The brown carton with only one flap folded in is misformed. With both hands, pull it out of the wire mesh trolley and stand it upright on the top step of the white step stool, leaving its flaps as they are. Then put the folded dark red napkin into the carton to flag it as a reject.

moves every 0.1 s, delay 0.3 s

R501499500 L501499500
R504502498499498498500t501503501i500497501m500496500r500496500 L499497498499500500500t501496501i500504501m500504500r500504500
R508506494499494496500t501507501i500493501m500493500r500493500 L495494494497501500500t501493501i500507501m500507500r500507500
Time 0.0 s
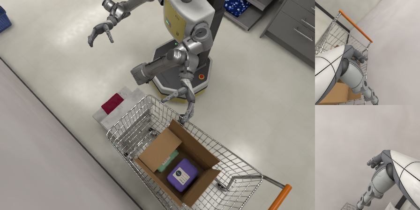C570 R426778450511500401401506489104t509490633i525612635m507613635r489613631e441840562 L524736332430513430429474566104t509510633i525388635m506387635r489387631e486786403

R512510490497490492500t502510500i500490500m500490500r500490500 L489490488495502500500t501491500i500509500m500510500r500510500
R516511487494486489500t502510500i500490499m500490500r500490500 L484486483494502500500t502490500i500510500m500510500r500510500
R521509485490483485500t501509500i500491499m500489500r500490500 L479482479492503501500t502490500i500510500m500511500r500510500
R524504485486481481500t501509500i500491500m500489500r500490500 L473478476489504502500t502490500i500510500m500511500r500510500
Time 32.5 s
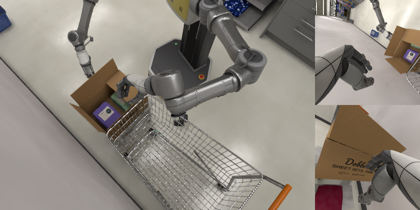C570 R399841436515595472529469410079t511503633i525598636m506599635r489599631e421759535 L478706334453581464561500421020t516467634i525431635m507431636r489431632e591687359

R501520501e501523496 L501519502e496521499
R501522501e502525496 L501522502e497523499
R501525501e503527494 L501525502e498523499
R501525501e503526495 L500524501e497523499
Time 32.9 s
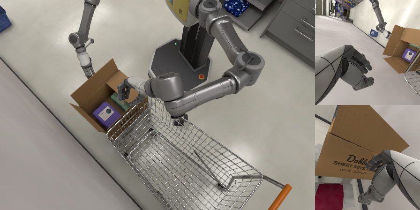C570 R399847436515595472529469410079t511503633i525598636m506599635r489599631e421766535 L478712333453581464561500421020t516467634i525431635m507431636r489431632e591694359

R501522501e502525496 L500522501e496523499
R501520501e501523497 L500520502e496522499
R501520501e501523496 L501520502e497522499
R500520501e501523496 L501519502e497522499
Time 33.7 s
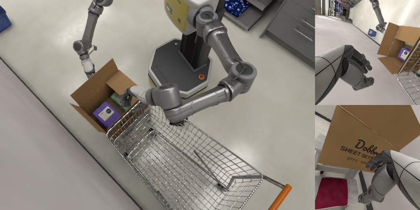C570 R399867436515595472529469410079t511503633i525598636m506599635r489599631e421785534 L478732334453581464561500421020t516467634i525431635m507431636r489431632e591713359

R500519501e501522496 L501518502e496520499
R501519501e501522497 L501518501e496521499
R501519501e501522497 L500519501e497521499
R500519501e501522497 L500519502e496520499
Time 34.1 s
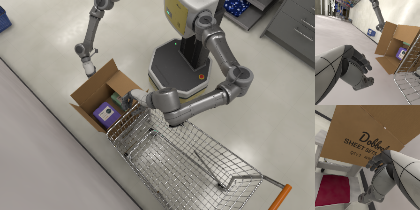C570 R399875436515595472529469410079t511503633i525598636m506599635r489599631e421793534 L478740333453581464561500421020t516467634i525431635m507431636r489431632e591721359

R500519501e501522497 L500519502e496521499
R501519501e501522497 L501519502e497521499
R501519501e501522497 L501519501e497521499
R501519500e501522497 L501519501e497521499
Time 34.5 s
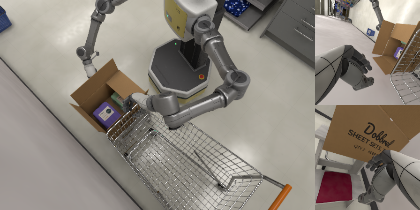C570 R399884436515595472529469410079t511503633i525598636m506599635r489599631e421802534 L478749334453581464561500421020t516467634i525431635m507431636r489431632e591729359

R500519501e501522497 L500519501e496521499
R500519501e501522497 L500518502e496521499
R500519501e501522497 L500518502e496521499
R501520501e501523497 L501520502e497522499
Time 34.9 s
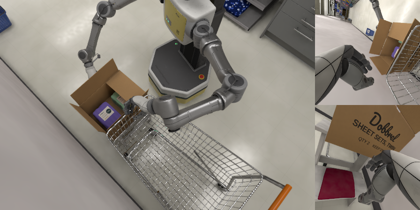C570 R399892436515595472529469410079t511503633i525598636m506599635r489599631e421810534 L479757333453581464561500421020t516467634i525431635m507431636r489431632e591738359

R501520501e501522497 L501520501e497521499
R501519501e501522497 L500519501e497520499
R500517500e501521497 L500517501e496520499
R500518501e501522497 L500518502e497521499
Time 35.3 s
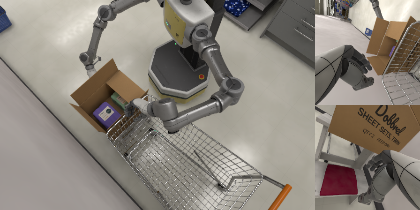C570 R399901436515595472529469410079t511503633i525598636m506599635r489599631e421819534 L479766334453581464561500421020t516467634i525431635m507431636r489431632e591747359

R500519501e501522497 L501519501e497521499
R501519501e501522497 L500519501e497520499
R501519500e501521497 L500518501e497520499
R501518500e500521498 L500517502e497520499
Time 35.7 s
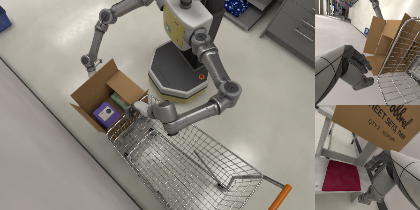C570 R399909436515595472529469410079t511503633i525598636m506599635r489599631e421827534 L478774334453581464561500421020t516467634i525431635m507431636r489431632e591755359

R500519501e501522498 L501519502e497521499
R500520501e501523497 L501520501e497521499
R500520501e501523497 L501520501e497522499
R501520501e501523498 L500519501e497522499
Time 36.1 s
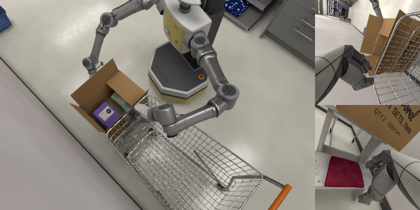C570 R399917436515595472529469410079t511503633i525598636m506599635r489599631e421835534 L478782334453581464561500421020t516467634i525431635m507431636r489431632e591763359

R500518501e500521498 L500518501e497521499
R501515500e499518499 L500515502e496519499
R500511500e498515500 L500511502e496517500
R501507501e499511499 L501507501e496511499
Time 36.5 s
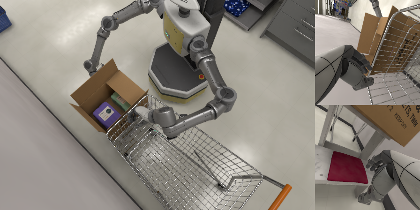C570 R399926436515595472529469410079t511503633i525598636m506599635r489599631e421844534 L478791333453581464561500421020t516467634i525431635m507431636r489431632e591772359

R500504501e501506498 L501503501e497506499
R500500501e502504498
Re501503497
hold
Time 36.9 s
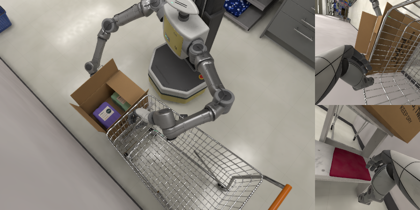C570 R399930436515595472529469410079t511503633i525598636m506599635r489599631e421848535 L478795333453581464561500421020t516467634i525431635m507431636r489431632e591777359

hold
R505503497
R510507492
R515513487499500499500
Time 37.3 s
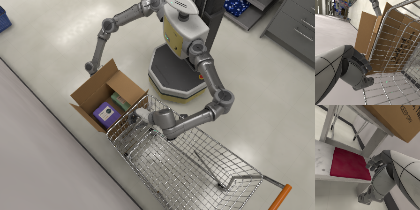C570 R399931436515595472529469410079t511503633i525598636m506599635r489599631e421848535 L479796334453581464561500421020t516467634i525431635m507431636r489431632e591777359

R518518484
R517521486
R513520490
R508519494
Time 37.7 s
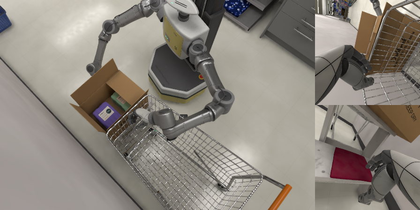C570 R404935432516595471529468410079t511503633i525598636m506599635r489599631e424853531 L479796333453581464561500421020t516467634i525431635m507431636r489431632e591777359

R505516496
R502513499
R501509500
R501504500
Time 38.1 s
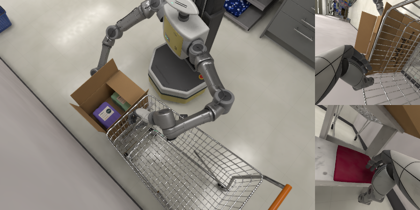C570 R408943428516594471529468410079t511503633i525598636m506599635r489599631e429859525 L478796334453581464561500421020t516467634i525431635m507431636r489431632e591777359

Rm500499500
hold
Rm500499501
hold
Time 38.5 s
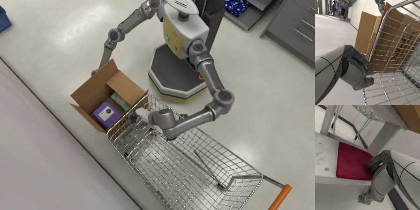C570 R409946428516594471529467410080t511503633i525599635m506600635r489599631e431861524 L479796334453581464561500421020t516467634i525431635m507431636r489431632e591777359

R500501501i499500500m501498501
R501503501
R501504501m500498500
R501504501
Ri500499500
Rt501504500i500498500r500499500
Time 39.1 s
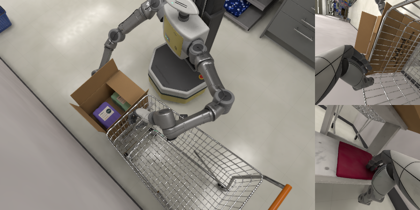C570 R409947428516594471529467410080t511503633i524599635m507600636r489599631e431862524 L479796334453581464561500421020t516467634i525431635m507431636r489431632e591777359

Rt501507500i500495500m500495500r500495500
Ri500494500
Rt501506500i500494500m500495500r500495500
Rt501505500i500494500m499495500r500495500
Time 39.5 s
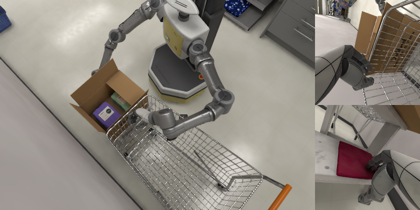C570 R408947428516594470529467410078t511505633i525599635m507600635r489599631e432862523 L479796334453581464561500421020t516467634i525431635m507431636r489431632e591777359

R501503501t501505501i500493501m499495501r500495500
Rt501504501m500495501r500495500
Rt501504500i500494500m500495500r500495500
Ri500496500m500495500r500495500
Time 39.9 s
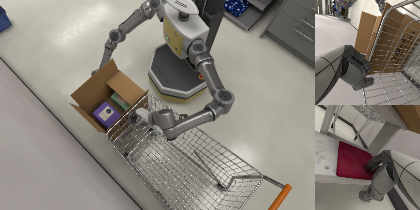C570 R408947427516594470529466410068t512513633i525596635m507598635r489594631e432862523 L479796334453581464561500421020t516467634i525431635m507431636r489431632e591777359

Rt500503500i499500500r500495500
Rt500503500i500501500m500495501r500495500
Rr500495500
Rt500502500m500500501
Rt500502500r500495500
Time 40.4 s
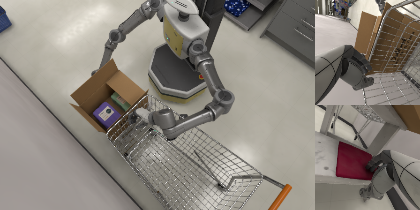C570 R408947427516594470529466410061t513519634i525596635m507596635r489591631e432862523 L479796334453581464561500421020t516467634i525431635m507431636r489431632e591777359

Rt500502500r500499500
Rt500502500m499500500r500499500
Rr500500499
Rt500502500r500500499
Rm500499500r500499500 L500499501
Ri500498500m500499500r500499501
Rt500501500
Rt500501500m500499501r500499500
Rt500501500r500500499
Rt500501500r500500499
Rm500499500r500499500
Rt500501500r500499501
Rt500499500i499496501
Rt500508498i499491501m499496501r500498500
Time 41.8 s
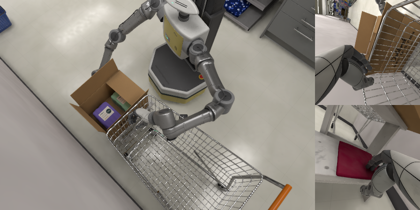C570 R408947427516594470529467410058t514525634i525597635m507600635r489595631e432862523 L479796334453581464561500421020t516467634i525431635m507431636r489431632e591777359

Rt500499500i500495500r500497500
Rt500500501i500495500m500494501r500495500
Ri500501500r500495500
Rm500495500r500495500
Rt500502500m499495500r500495500
Rt501503500m499499500r500495500
Rr500495500
Rt500503500
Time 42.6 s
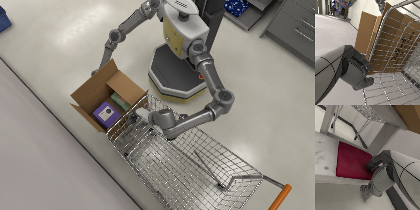C570 R408947427516594470529466410053t515528634i525597635m506598635r489591631e432862523 L479796334453581464561500421020t516467634i525431635m507431636r489431632e591777359

Rm500499501r500499500
Rt500503500
Rm500499501r500499500
Rt500503500m500499500r500499500
Rm500499500r500499500
Rr500499500
Rt500502500r500499500
Rm500499501r500499500
Rt500502500r500499500
Rt500502500i500499500
Rt500502500m499499500r500499500
Rt500502500
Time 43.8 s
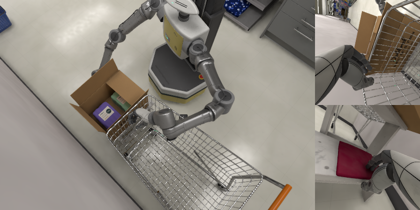C570 R408947427516594470529467410047t516536635i525598635m507600635r489594631e432862523 L479796334453581464561500421020t516467634i525431635m507431636r489431632e591777359

Rt500502500
Rr500499500
Rm500499501
Rt500506497i499493501m500496501
Rt501516493i499486500m500493500r500497500
Rt502524489i499481500m500490500r500495500
Rt502522491
Rt502521491
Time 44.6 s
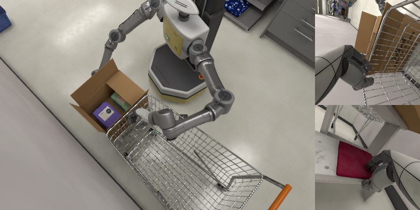C570 R408947428515594470529467410041t517540633i525595635m507599635r489594631e432862523 L479796334453581464561500421020t516467634i525431635m507431636r489431632e591777359

R501499500500500500500t502520491r500498500
R502498500501500500500t501520491r500499500
R503498500t501519492
R504493500502500500500t501518492i499490499m499495500r500498500
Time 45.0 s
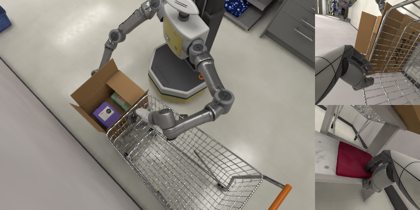C570 R408947428516594469529466411034t517543632i525590636m507595635r489591631e432862524 L478796334453581464561500421020t516467634i525431635m507431636r489431632e590777359

R503487501t502520492i499489499m499494500r500496500
R500481502t501518493
R497476503t501517494i500494499m500495499r500496500
R490475510t499506499m500495499r500496500
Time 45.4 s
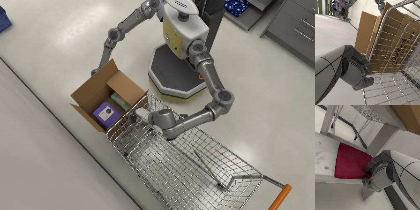C570 R408945429515594471529467410019t519549630i524580635m506589635r489589631e429860526 L478796333453581464561500421020t516467634i525431635m507431636r489431632e591777359

R486475515t498499502i500497499m500498499
R481475519t498495503i500499499
R479475521t498496503m500500501r500498500
R482479518t498498502i500499500
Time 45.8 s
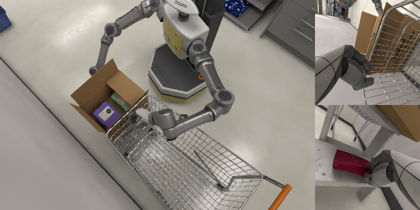C570 R404935432515594471529467410005t521561627i525579635m506584634r489584631e423852532 L478796334453581464561500421020t516467634i525431635m507431636r489431632e591777359

R487484513t499500500
R493491508t499502499i500498500m500499499r500498500
Rt499503500m500498500
Rt499502500
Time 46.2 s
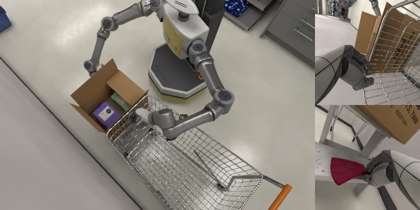C570 R397926439515594471529467410010t520556630i525579635m506585635r489582631e419846538 L478796334453581464561500421020t516467634i525431635m507431636r489431632e591777359

Rt499502500r500498500
Rt499503499i500497500m500498500
Rt499503499
Rt499503499r500498500
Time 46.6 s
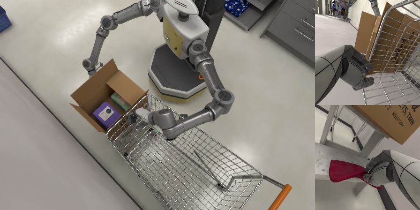C570 R396926439516594471529467410007t520557631i525578635m506583635r489580631e419845539 L478796334453581464561500421020t516467634i525431635m507431636r489431632e591777359

R500493501t499504499i499497499m500499499
R500485501t499504499
R500474501t499504499m500499500r500499500
R501466501499500500500t499503499r500499500
R501455501498499500500t499503499i500496500r500499500
R500447501497499500500t499504499r500499500
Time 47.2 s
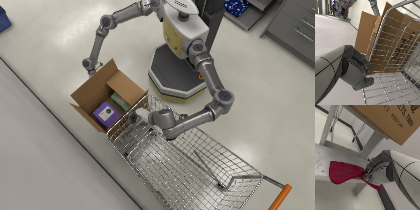C570 R396920439515594471529467410005t520558631i524578635m506581634r489577631e417841541 L478796334453581464561500421020t516467634i525431635m507431636r489431632e591777359

R500443501497499500500t500506498i500495499m500499500r500498500
R500442501497499500500t500509496i500493498m500497499
R500442500498499501500t500512495i499491498m500496499r500498500
R501443500498499501500t501514494i499489498m500496499r500498500
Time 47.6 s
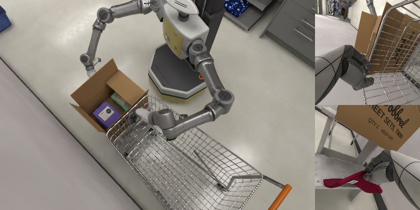C570 R396903440515594468530465411004t520558632i524577635m506580635r489576631e413828548 L478796334453581464561500421020t516467634i525431635m507431636r489431632e591777359

R501443500497499500500t501515492i499488497m500497499
R501442500t501517491i499485496m500496499
R501442500497499500500t501516491
R501443500t501515492r500501500
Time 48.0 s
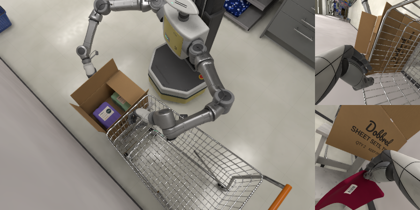C570 R396879439514593466531463413000t521562631i525578635m506577634r489574631e411813553 L478796334453581464561500421020t516467634i525431635m507431636r489431632e591777359

R501444500497499500500t501515492e502468504
R501443499497499500500t501515492
R501443500497500501500t501515492r500499500
R502444499497499501500t501515492r500498500
